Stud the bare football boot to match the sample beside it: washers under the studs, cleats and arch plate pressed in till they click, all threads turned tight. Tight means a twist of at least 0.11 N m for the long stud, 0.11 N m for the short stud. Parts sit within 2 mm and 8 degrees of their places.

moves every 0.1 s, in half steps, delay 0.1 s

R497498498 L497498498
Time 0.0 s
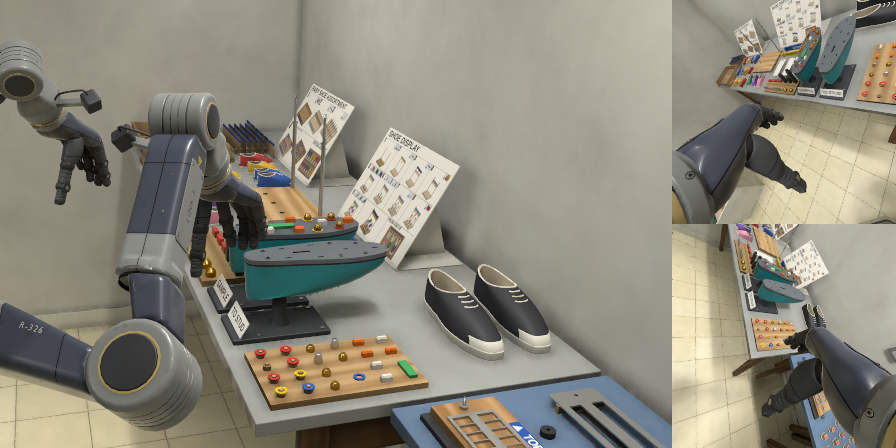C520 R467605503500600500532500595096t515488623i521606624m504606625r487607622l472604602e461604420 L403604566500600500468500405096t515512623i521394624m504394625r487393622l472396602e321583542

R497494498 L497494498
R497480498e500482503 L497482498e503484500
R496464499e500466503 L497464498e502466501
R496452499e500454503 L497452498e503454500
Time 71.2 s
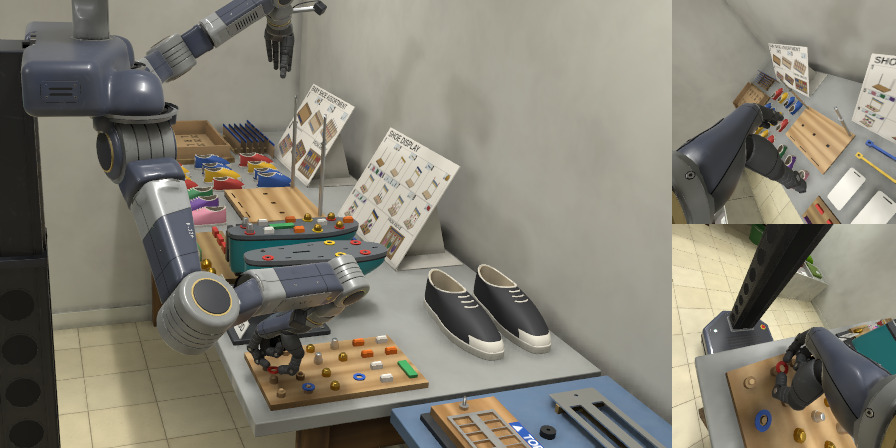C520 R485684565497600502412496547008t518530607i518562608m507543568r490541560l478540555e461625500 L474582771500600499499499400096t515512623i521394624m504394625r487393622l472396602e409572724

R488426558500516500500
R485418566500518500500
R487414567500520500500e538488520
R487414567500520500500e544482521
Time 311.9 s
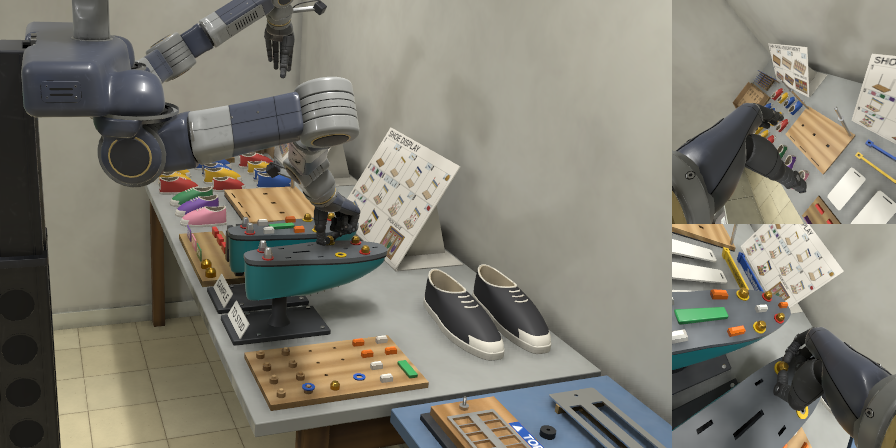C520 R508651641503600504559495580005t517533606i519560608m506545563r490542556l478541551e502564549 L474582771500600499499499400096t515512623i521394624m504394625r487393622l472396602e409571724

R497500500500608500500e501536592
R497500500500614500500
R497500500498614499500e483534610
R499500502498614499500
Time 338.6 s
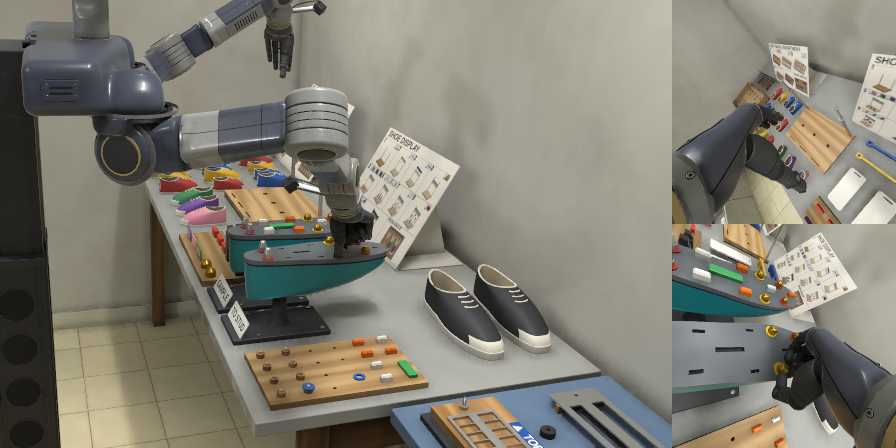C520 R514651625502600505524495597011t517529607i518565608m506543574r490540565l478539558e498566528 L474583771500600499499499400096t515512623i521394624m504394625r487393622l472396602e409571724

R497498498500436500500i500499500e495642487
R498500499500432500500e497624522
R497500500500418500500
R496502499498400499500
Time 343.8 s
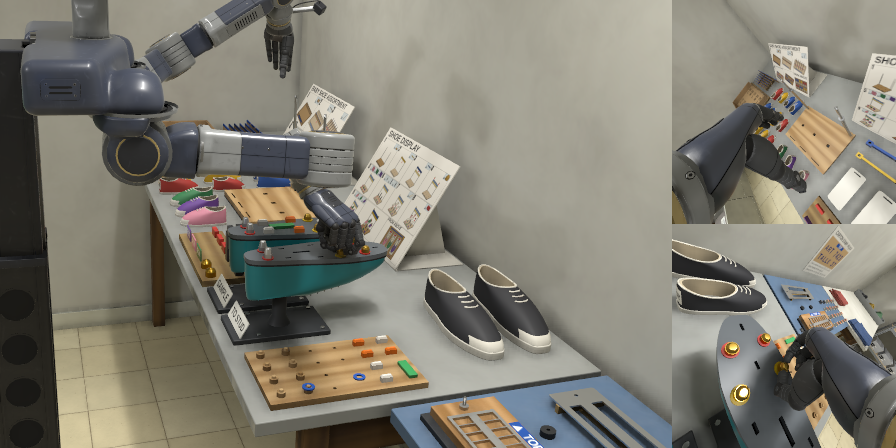C520 R513651624505600498584494446005t517533606i518561608m507545563r490542556l478542551e502586566 L474583771500600499499499400096t515512623i521394624m504394625r487393622l472396602e409571724

R502500497497414500500t500496500i500503499e509464425
R502498497500396500500e504458402
R501498496500388500500
R500498497500386500500e485468386
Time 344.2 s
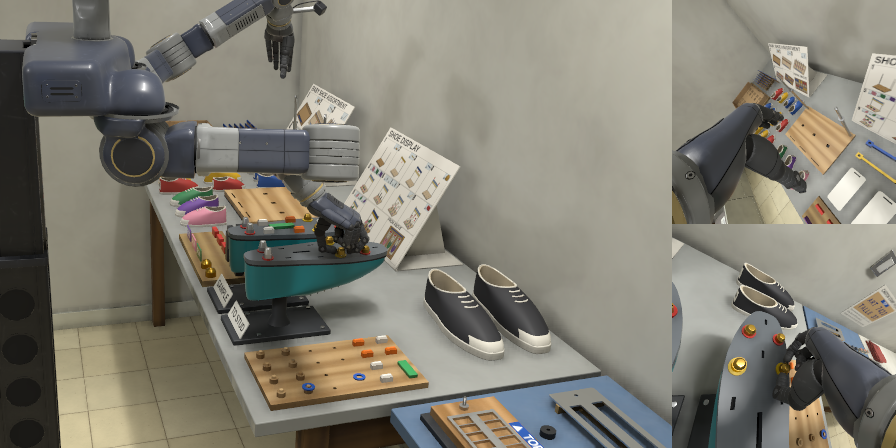C520 R514651625505600500600495503011t516529607i518564607m507545563r490542556l478542551e504579551 L474583771500600499499499400096t515512623i521394624m504394625r487393622l472396602e409571724

R500498497501394498500t500501500m500499503r500499502l500499501e479464402
R498498499502404501500m500499506r500497503l501497503
R500498500502420501500t501501500i500501500r500498506l500499504e483448466
R503496500503442500500m500500506r500499504l500499503
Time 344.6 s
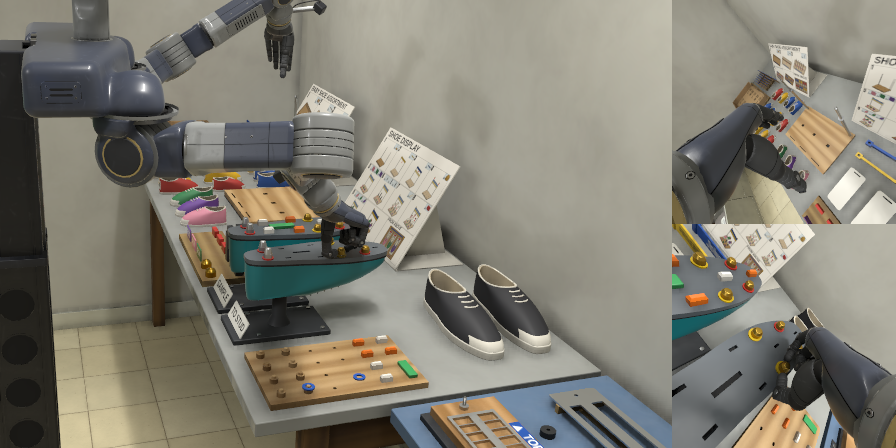C520 R514652625503600503563496578010t516529607i518564607m507543567r490540558l479540553e499568530 L474582771500600499499499400096t515512623i521394624m504394625r487393622l472396602e409571724

R503496500503456500500m500500506r500500503l500499505
R501498498500462500500r500500502
R503498500501464498500r500500502l501500504
R500498500501464498500m500500501r500500502l501500502e504564466
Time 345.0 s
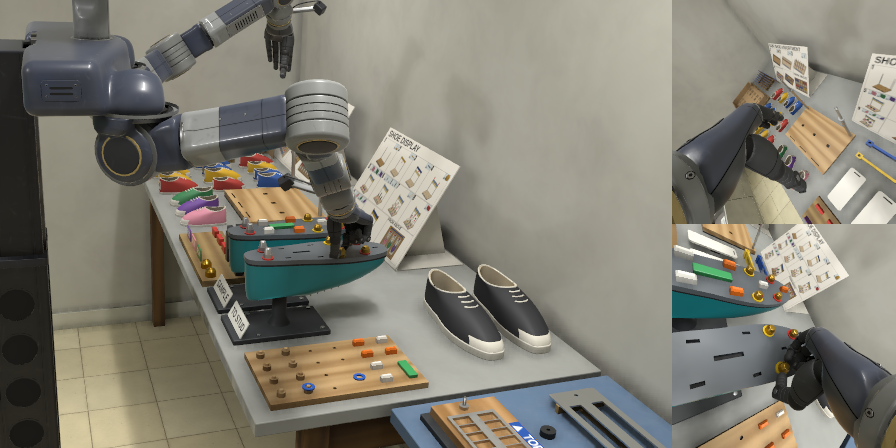C520 R514651625502600504537495593010t517529606i518565607m507543573r490540562l478539557e498561531 L474583771500600499499499400096t515512623i521394624m504394625r487393622l472396602e409571724

R498500499500460500500r500500502e505612452
R498500499500448500500r500500502e501640464 Le506500499
R498498499500438500500e497640490
R498498499500432500500e496620517
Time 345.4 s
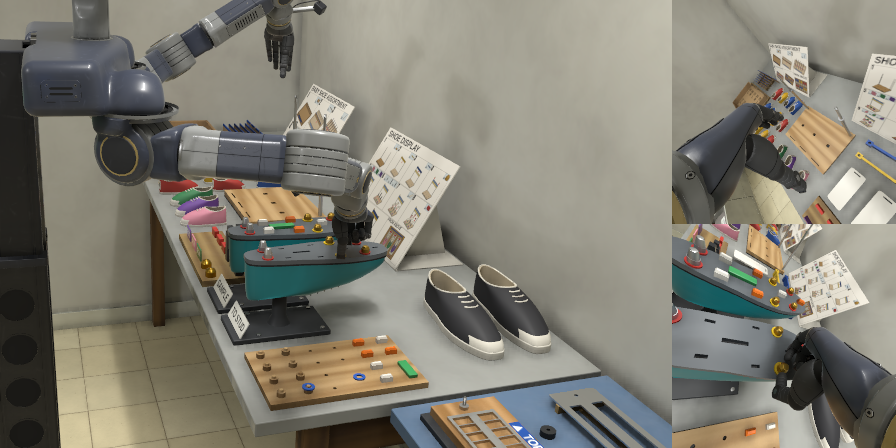C520 R514651625501600505506495600010t517529607i518565607m507543574r490540565l479539559e499580523 L474582771500600500499499400096t515512623i521394624m504394625r487393622l472396602e409571724

R497500500500420500500
R496502499498402499500
R496500499498392499500
R494500501500388500500e519490624
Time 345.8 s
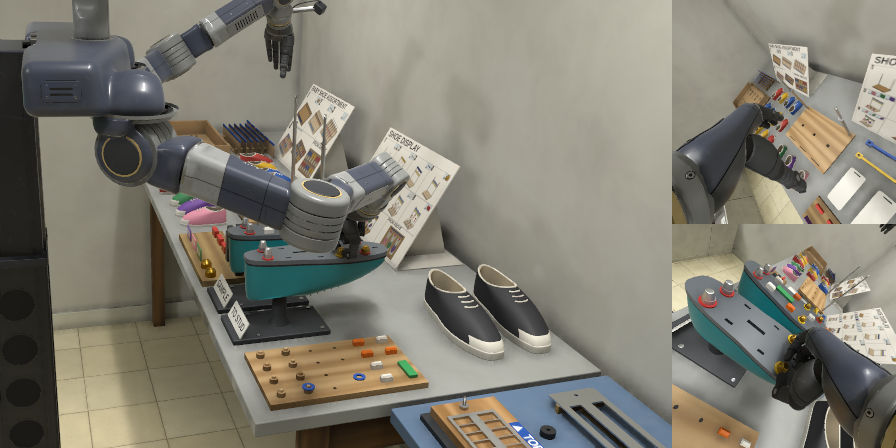C520 R514651625498600504448495585010t517529606i518565607m507543574r490540566l479539559e500598533 L474582771500600499499499400096t515512623i521394624m504394625r487393622l472396602e409571724

R496500499500400500500e514468621
R496496499498422499500
R497496498498450499500
R498498496
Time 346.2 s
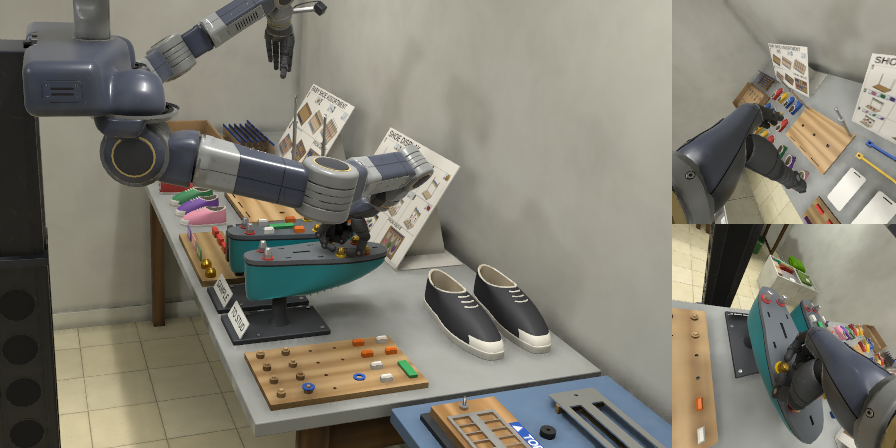C520 R513651626494600502405494530010t517529606i518565607m507543574r490540566l479539559e503595556 L474583771500600499499499400096t515512623i521394624m504394625r487393622l472396602e409571724

R501498496500496497500
hold
Rt500501500
Rt500505500i500495500
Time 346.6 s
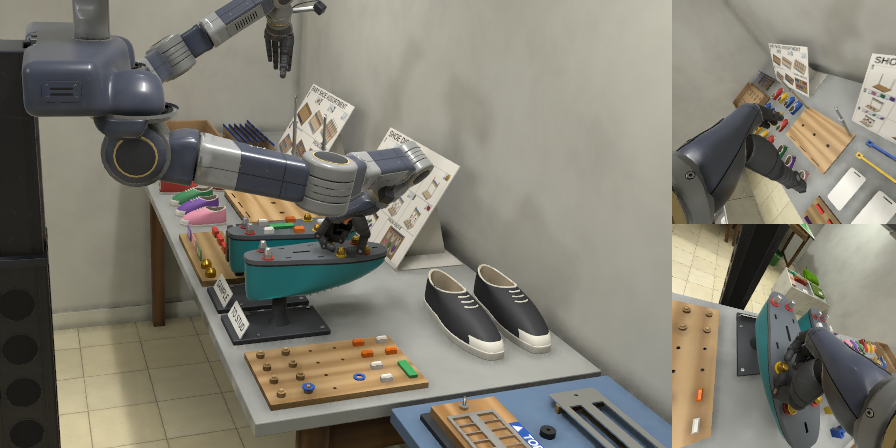C520 R513651626495600502402495521010t517529607i518565607m507543574r490540566l479539559e503594559 L474582771500600499499499400096t515512623i521394624m504394625r487393622l472396602e409571724

R497500498500502500500
R498500496500504500500
R498498496500506500500t500498499i500500501
R498498496500510500500t501501498i501497498l500500499
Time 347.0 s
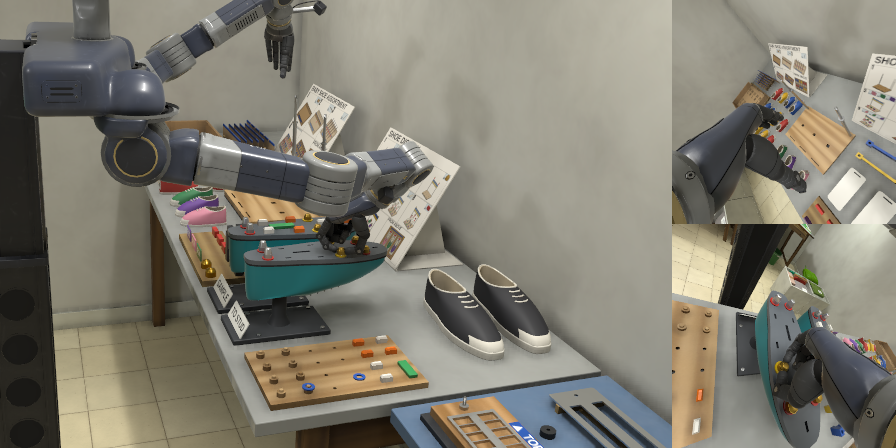C520 R513651626495600501403495523005t517532607i518562608m507543574r490540566l479539559e503594559 L474583771500600499499499400096t515512623i521394624m504394625r487393622l472396602e409571724

R497500498500514500500t501505497i501493497m500500497r500500497l500500498
R498500496500530500500t501509496i501491495l501500497e502500467
R500498497500552500500i501493497m500500497r500500497
R501500496500576500500t501510496i501492496m500500497r500500497l501501497
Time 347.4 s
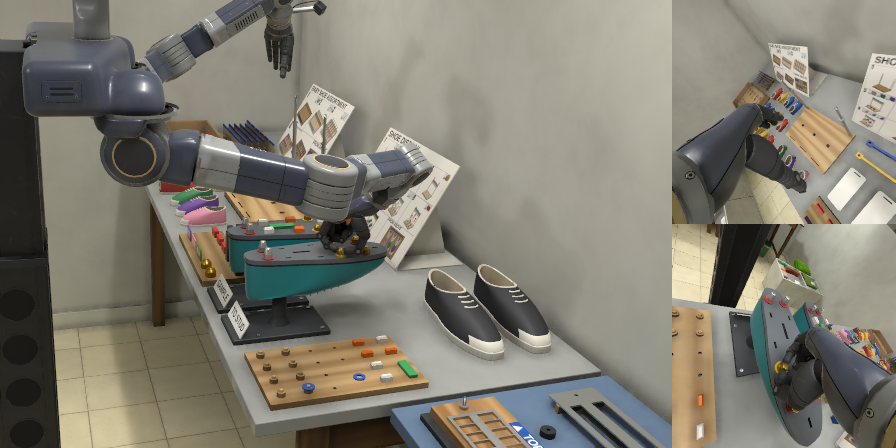C520 R513651626495600502407495535005t517532606i518560607m507543571r490540563l479539558e503594554 L474583771500600499499499400096t515512623i521394624m504394625r487393622l472396602e409571724

R501500496501596498500m500500497r500500497e485514391
R499500494503604500500m500500497r500500497l500500498
R499500494503604500500m500500497r500500497l500500498e479486406
R500500497502594501500e484460427
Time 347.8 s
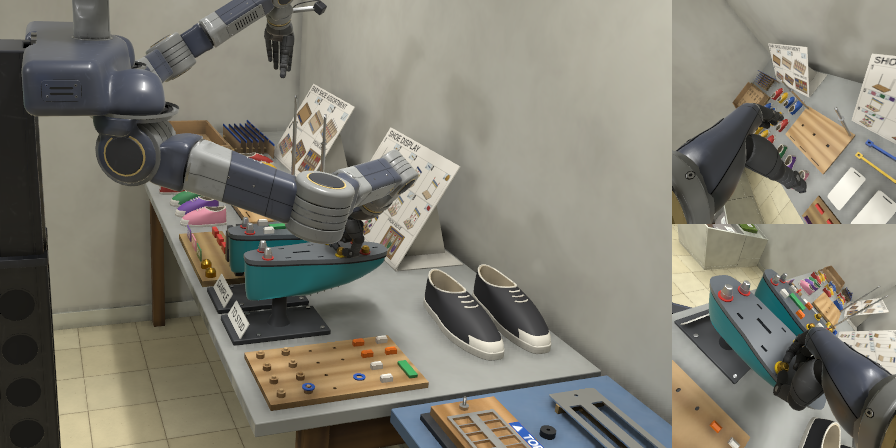C520 R514651626498600504448495585004t517533606i518560607m507543568r491540560l479540555e500597533 L474582771500600499498499400096t515512623i521394624m504394625r487393622l472396602e409571724

R500500497502574501500t502509496i502491496m500500497r500501498l500501498e493446461
R500500497500558500500
R498500499500552500500
R498500499500552500500m500501498r499501499l500501499e505422513
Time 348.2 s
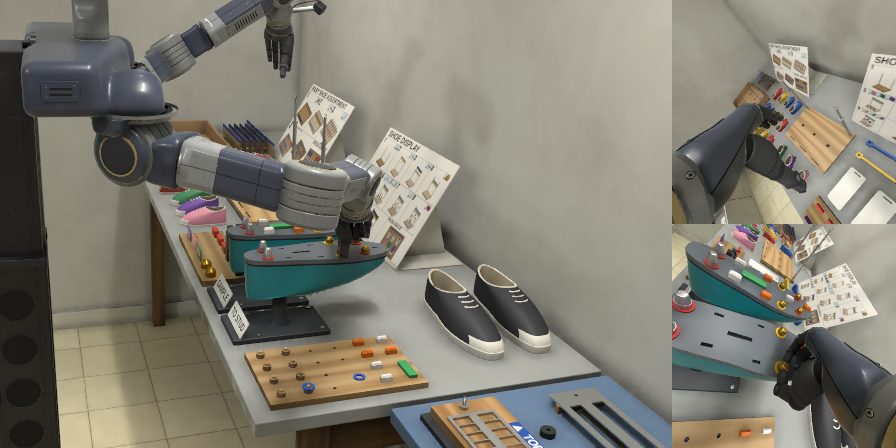C520 R514651625500600505504495600004t517533606i519560608m507543565r491540558l479540552e498586522 L474582771500600499499499400096t515512623i521394624m504394625r487393622l472396602e409571724

R497500498500550500500
R497500498500548500500
R497500498500550500500m500501500r500501499l500501499
R497500498500550500500e507522515
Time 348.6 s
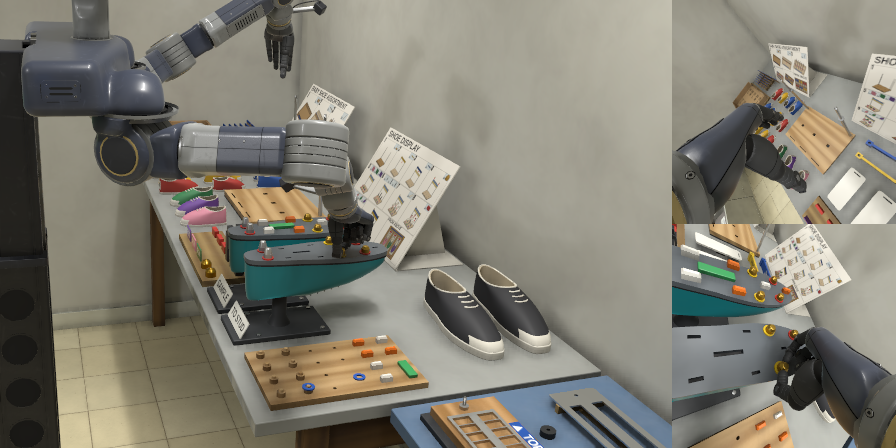C520 R514651625502600505540495592005t517533606i519560608m507544563r490541557l478541552e498573525 L474582771500600499499499400096t515512623i521394624m504394625r487393622l472396602e409571724

R497502498500556500500
R497500498500576500500e517552542
R497500498500598500500e522548572
R498500499500610500500e523538602
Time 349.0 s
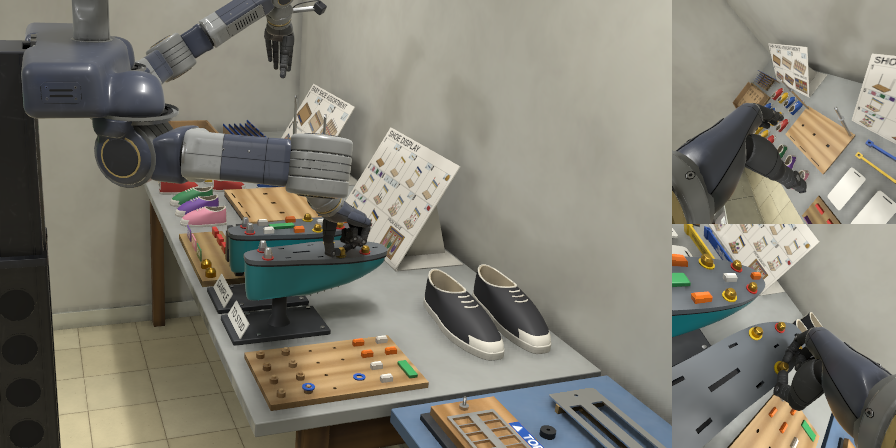C520 R514651624504600503576495565005t517533606i519560608m507545563r490542556l478542551e501580529 L474582771500600499498499400096t515512623i521394624m504394625r487393622l472396602e409571724

R498500499500614500500
R498500499500614500500e504540621
R498502499497610500500e495530617
R498502499497590500500e493500593
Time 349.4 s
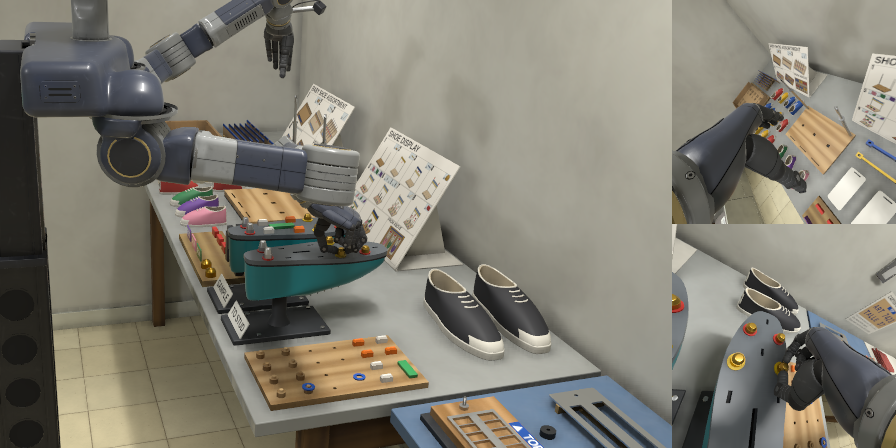C520 R514651624505600501599495489005t516532607i519560608m507545563r490542556l478542551e504588552 L474582771500600499499499400096t515512623i521394624m504394625r487393622l472396602e409571724

R498502499497568500500e492480570
R500500497499540502500e494478543
R500500497
hold
